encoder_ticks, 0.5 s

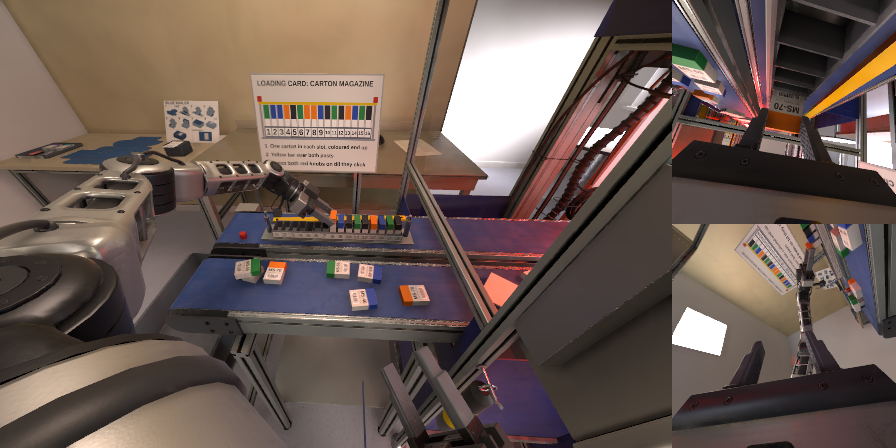R joints 18 45 -83 132 -103 -28 56, 252 44 1055, 47 84 26, -24 40 -88, 57. L joints 74 66 -94 63 147 -55 -86, 542 385 973, 42 -65 -64, 84 55 0, 43. Torso joints 486. Base. Head 36 38. Camera 110 51 1371, 64 46 -61, 59 -81 0
2247,2558,1099,3550,877,1726,2686,57,2893,2796,982,2765,3718,1420,1068,43,486,0,0,2048,2457,2480

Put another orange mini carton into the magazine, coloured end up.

2247,2558,1099,3550,877,1727,2686,57,2867,2784,989,2748,3726,1427,1047,38,486,0,0,2048,2456,2480
